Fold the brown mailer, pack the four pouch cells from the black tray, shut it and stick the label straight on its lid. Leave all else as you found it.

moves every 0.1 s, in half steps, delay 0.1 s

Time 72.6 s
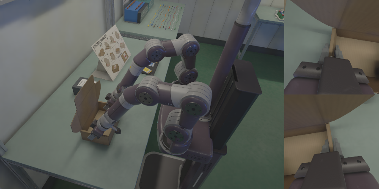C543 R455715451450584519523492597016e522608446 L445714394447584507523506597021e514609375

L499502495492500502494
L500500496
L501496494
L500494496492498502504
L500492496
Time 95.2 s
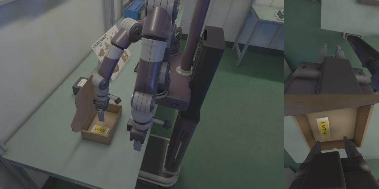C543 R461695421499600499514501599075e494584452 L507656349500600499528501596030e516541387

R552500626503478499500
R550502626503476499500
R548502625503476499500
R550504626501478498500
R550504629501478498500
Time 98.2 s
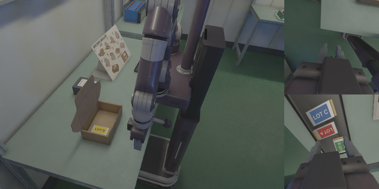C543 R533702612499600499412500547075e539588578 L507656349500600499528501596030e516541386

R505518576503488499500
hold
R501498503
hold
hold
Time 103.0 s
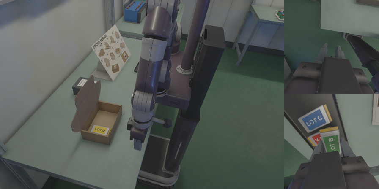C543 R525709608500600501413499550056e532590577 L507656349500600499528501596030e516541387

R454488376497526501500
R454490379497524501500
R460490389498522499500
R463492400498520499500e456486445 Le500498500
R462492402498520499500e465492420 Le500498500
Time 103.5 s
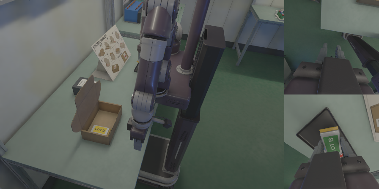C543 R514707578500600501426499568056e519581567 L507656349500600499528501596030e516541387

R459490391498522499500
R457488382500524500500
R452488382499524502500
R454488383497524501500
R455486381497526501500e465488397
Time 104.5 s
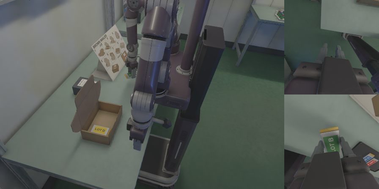C543 R493701517500600501462499592056e497574515 L506656349500600499528501596030e516540386

R464484382497524501500e486486393 Le502504501
R458488385497524501500e512496404 Le501504503
R454490383497524501500e524500414
R449488380497524501500e532504421 Le501502505
R449486380499524502500e521506426
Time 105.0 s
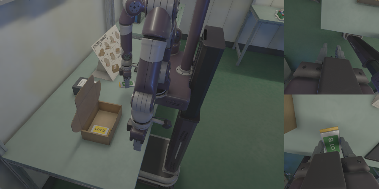C543 R486698488500600500481500598056e494572488 L507656349500600499528501596030e516541387

R454490379497524501500e508512430 Le498496492
R454490379497524501500e503516434
R452492379497524501500e498522438
R451494381497524501500e498532442 Le502500501
R443500386497524501500
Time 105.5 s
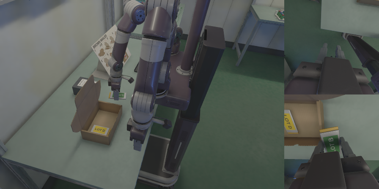C543 R472695454500600501505499600056e497575469 L507656349500600499528501596030e516541387

R432510396497524501500
R439514419497518501500
R465508458497510501500
hold
R500498500
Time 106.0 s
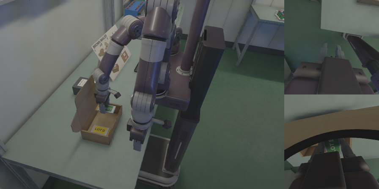C543 R458697431501600501522499598056e494587459 L506656349500600499528501596030e516541387

hold
R500506500499500502500
R500524500
R500544500
R502562501
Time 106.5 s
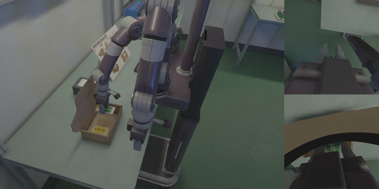C543 R458699431500600500522500597056e493589459 L507656349500600499528501596030e516541387

R501574503
R501578503
R502568501
R502548501
R502528501499500502512
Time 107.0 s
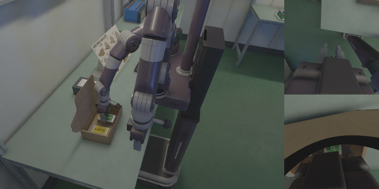C543 R458718431500600501522499597056e490605456 L507656349500600499528501596030e516541387

hold
hold
hold
hold
hold
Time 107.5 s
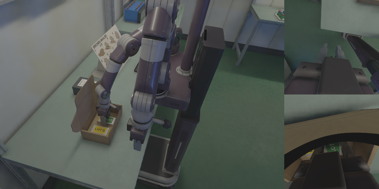C543 R458722431499600500522500597056e490608456 L507656349500600499528501596030e516541387

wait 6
R502500504
hold
hold
R501498503
hold
R501492503
R500452500
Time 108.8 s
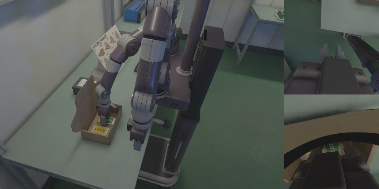C543 R458722431500600500522500597068e490608456 L507656349500600499528501596030e516541387

R500402500500500500503
R503380507
R509386520501500498506
R522418556
R536454595
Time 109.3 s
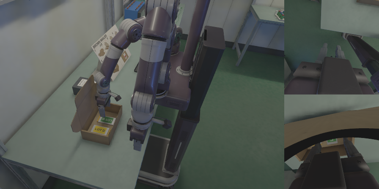C543 R459700433499600500522500597075e493589459 L507656349500600499528501596030e516541387

R546484617
R547496622500502500500
R547502622
R547504622
R548504621
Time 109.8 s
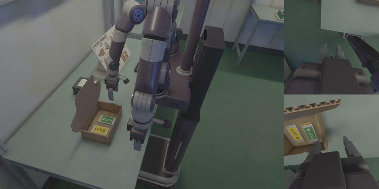C543 R468695458499600499523501597075e495575475 L507656349500600499528501596030e516541387

R548504621501502498500
R549506623
R549506623503502499500
R548506621e520500587 Le500498500
R548506621e536504590 Le500498500
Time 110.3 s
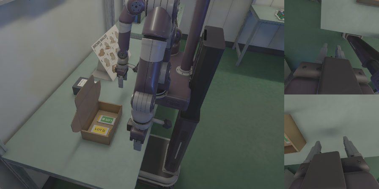C543 R481696492499600499524501597075e496571495 L507656349500600499528501596030e516541386

R548504621
R548504621500502500500
R547504622
R544504620
R541502625501502498500
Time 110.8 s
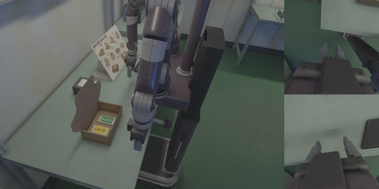C543 R493698520499600500525500597075e498572522 L507656349499600499528501596030e516541386

R541500625
R543500625
R541502625
R541502625503502499500
R542502626
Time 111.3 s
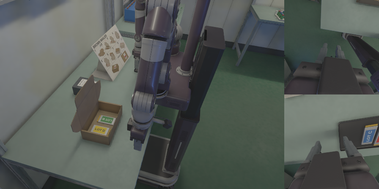C543 R506700554499600499526501597075e510574550 L507656349499600499528501596030e516541386

R542502626
R543502629
R542502631500502500500
R540504630
R548520618
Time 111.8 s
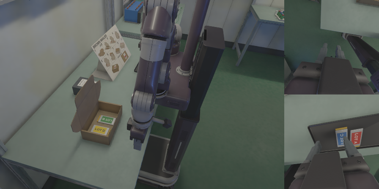C543 R517701587500600499527501596075e523577570 L507656349500600499528501596030e516541386

R543528610
R529522572
R513508529
hold
hold
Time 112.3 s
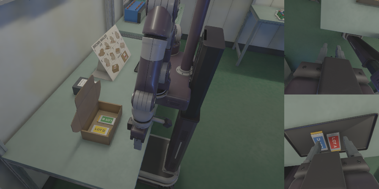C543 R525706608500600499527501596075e532587577 L507656349500600499528501596030e516541386

hold
hold
hold
hold
hold
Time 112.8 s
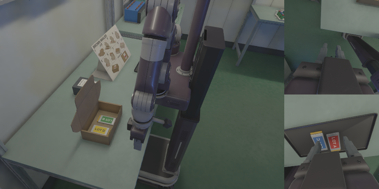C543 R525706608500600500527500596075e532587577 L507656349500600499528501596030e516541386

R499498497
R499498495
hold
hold
hold
R522522495500500500477
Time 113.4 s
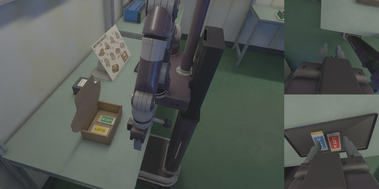C543 R525706608500600500527500596075e532587577 L507656349500600499528501596030e516541386

R545544492500500500460
R556556489500500500470
R551550489502500501500
R531530491
R512510496
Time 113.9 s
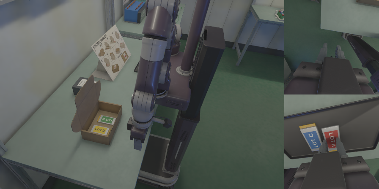C543 R536718606499600499527501596030e539595580 L507656349500600499528501596030e516541386

hold
R498498499500500500496
hold
R500500500
R501508498
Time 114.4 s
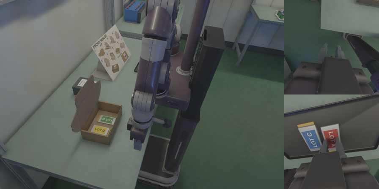C543 R537718606499600500527500596026e540596581 L507656349500600499528501596030e516541386

R501516498
R501512503
R501502505
R502502508
R502500508
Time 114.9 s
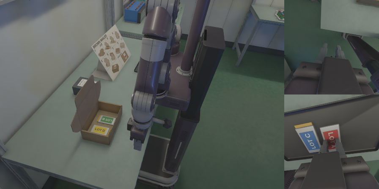C543 R537720606499600500527500596026e540599581 L507656349500600499528501596030e516541386

R502492504
R500484500500500500540
R498482499500500500540
R498484499500500500533
hold
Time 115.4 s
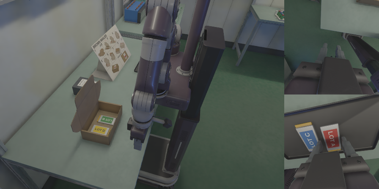C543 R537718608499600500527500596068e540597581 L507656349500600499528501596030e516541386

hold
hold
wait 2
R499498502501500498497
R500500504
R499508502500498500500
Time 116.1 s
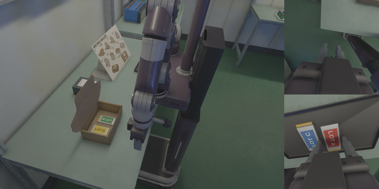C543 R537717608500600500527500596065e540596581 L507656349500600499528501596030e516541386

R500518500
R501522498
R501520498
R499512497
hold
